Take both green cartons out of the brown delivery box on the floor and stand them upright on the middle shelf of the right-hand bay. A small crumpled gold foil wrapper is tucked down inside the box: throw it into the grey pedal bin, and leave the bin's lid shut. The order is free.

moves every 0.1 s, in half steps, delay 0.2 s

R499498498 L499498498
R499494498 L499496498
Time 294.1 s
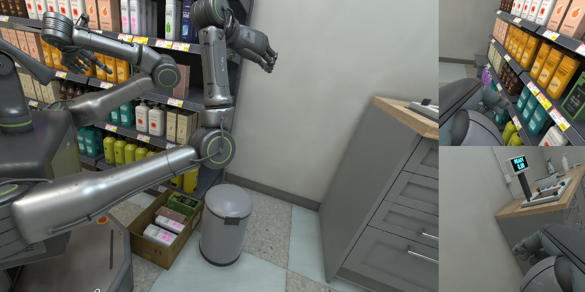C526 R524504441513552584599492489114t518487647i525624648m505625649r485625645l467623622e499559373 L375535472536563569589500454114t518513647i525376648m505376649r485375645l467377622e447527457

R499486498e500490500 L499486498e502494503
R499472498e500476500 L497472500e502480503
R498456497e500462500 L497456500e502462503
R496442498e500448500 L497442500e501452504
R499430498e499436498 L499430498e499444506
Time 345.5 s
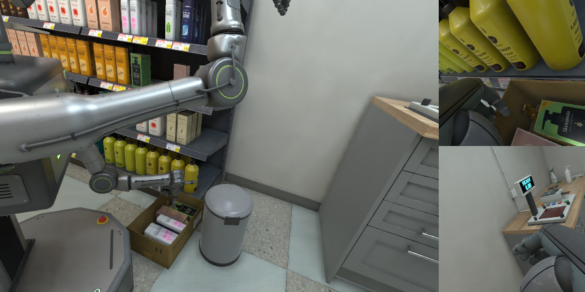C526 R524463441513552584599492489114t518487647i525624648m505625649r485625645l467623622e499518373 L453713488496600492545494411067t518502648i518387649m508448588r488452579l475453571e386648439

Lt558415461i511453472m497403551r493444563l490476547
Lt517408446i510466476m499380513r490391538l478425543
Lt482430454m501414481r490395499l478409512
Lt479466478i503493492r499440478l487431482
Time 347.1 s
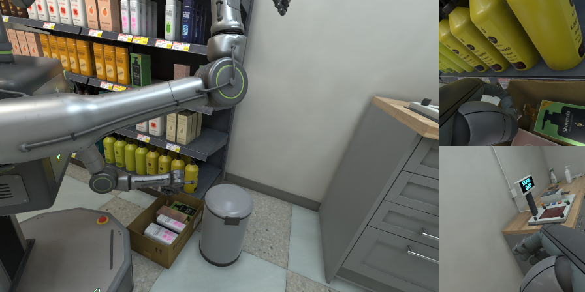C526 R524463441513552584599492489114t518487647i525624648m505625649r485625645l467623622e499518373 L453713488496600492545494411000t539406612i534369644m506452578r488456572l474455567e386648439

L500598510
L497596510
L497586505
L500572503
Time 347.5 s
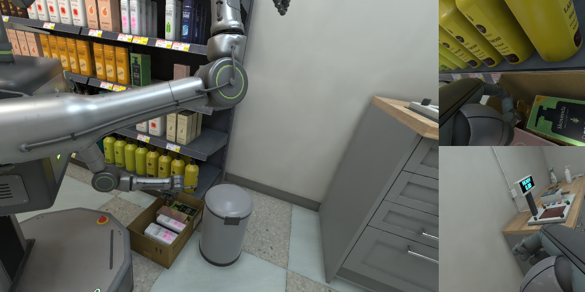C526 R524463441513552584599492489114t518487647i525624648m505625649r485625645l467623622e499518373 L453726489496600492545495411000t539407613i534369644m506452576r488455570l474455565e389647443

L500562500
L506546498
L513528495
L522510493
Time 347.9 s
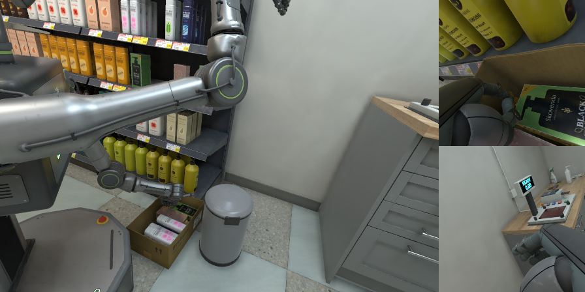C526 R524463441513552584599492489114t518487647i525624648m505625649r485625645l467623622e499518373 L453738489496600492545494411000t539407613i534369644m506452576r488455570l474455565e394645446

L528500491
L524492492500500497500
L518482494499500496500
L509470495498500494500
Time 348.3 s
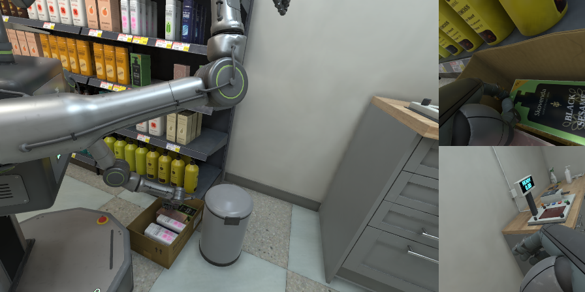C526 R524463441513552584599492489114t518487647i525624648m505625649r485625645l467623622e499518373 L456741489496600492546495411000t539407613i533368644m506452576r488455570l474455565e399643446

L506460498497502492500i502505502
L504452499495504491500
L504444499495506486500i502506503
L502438496495510484500i502505502
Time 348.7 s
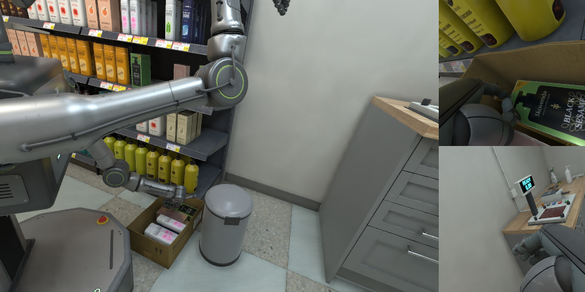C526 R524463441513552584599492489114t518487647i525624648m505625649r485625645l467623622e499518373 L457737488499600491546492412000t539407613i533366643m506452576r488455570l474455565e394645445

L499432496494514482500i499500500
L499428493494520479500i499498499
L502428493494522477500
L507430489494524477500
